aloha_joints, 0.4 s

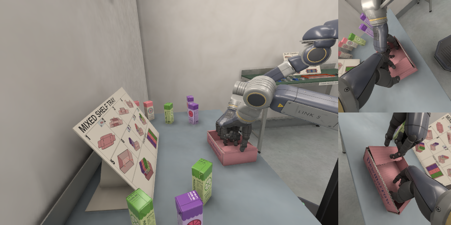R joints 29 54 -77 88 46 -63 13, 529 -18 898, 0 0 -100, 77 64 0, 15, tips 15 26 125, 15 69 125, 7 43 74, -10 40 66, -21 39 60. L joints 29 66 -66 71 80 -84 -49, 535 99 951, -1 15 -99, -10 98 15, 11, tips 15 -34 125, 15 -76 125, 6 -44 72, -10 -41 64, -21 -39 59. Torso joints 603. Base. Camera 774 585 1293, 1 -93 -37, -100 2 -7
[0.502, 1.152, -1.146, 1.247, 1.399, -1.470, -0.852, 0.11, 0.015, -0.034, 0.125, 0.015, -0.076, 0.125, 0.006, -0.044, 0.072, -0.010, -0.041, 0.064, -0.021, -0.039, 0.059, 0.504, 0.949, -1.345, 1.532, 0.795, -1.098, 0.228, 0.16, 0.015, 0.026, 0.125, 0.015, 0.069, 0.125, 0.007, 0.043, 0.074, -0.010, 0.040, 0.066, -0.021, 0.039, 0.060, 0.603, 0.000, 0.000, 0.000]

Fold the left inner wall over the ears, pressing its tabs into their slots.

[0.499, 1.152, -1.141, 1.239, 1.405, -1.470, -0.858, 0.08, 0.015, -0.038, 0.124, 0.015, -0.076, 0.125, 0.006, -0.044, 0.073, -0.010, -0.041, 0.064, -0.021, -0.039, 0.059, 0.510, 0.926, -1.364, 1.514, 0.779, -1.073, 0.218, 0.24, 0.016, 0.021, 0.126, 0.014, 0.073, 0.126, 0.007, 0.043, 0.074, -0.010, 0.040, 0.066, -0.021, 0.039, 0.060, 0.602, 0.000, 0.000, 0.000]
